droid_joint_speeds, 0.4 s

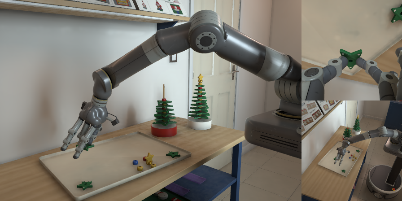R joints -69 59 -41 73 30 47 -110, 617 539 122, 33 19 -93, -50 86 0, 17, tips 0 -21 176, 30 100 174, 0 20 179, -30 99 175. Torso joints 731. Base. Camera -318 916 482, 78 -59 -20, -60 -80 -1

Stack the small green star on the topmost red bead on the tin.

[0.06, -0.33, -0.12, 0.37, -0.01, 0.03, -0.18, 0.98, 0.000, 0.000, 0.000, 0.000, -0.009, 0.003, 0.000, 0.000, 0.000, 0.000, -0.010, 0.003, 0.000, 0.000, 0.000, 0.000]
